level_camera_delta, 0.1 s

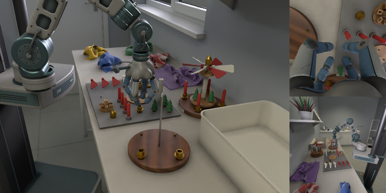R -7 449 867, 0 100 0, 33 0 95, 38, tips 0 -28 157, 28 0 157, 0 28 158, -28 0 157. Base. Camera 563, 1 45 89, 100 -3 0

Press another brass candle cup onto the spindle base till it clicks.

R499516553500496500501t500500500i500500500m500500500r500500500 B500500500
